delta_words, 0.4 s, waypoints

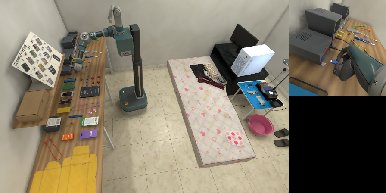R -813 1276 1329, -42 91 1, -13 -7 99, 2, tips 18 34 106, 20 57 110, 6 45 62, -10 43 55, -22 42 50. Base. Camera 1305, -1 80 60, 100 1 0

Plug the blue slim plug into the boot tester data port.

R left 6 tipnear 1 cw 1 tipright 1 close 2t501510495i501490494m500500500r499500500l500500500 B500500500
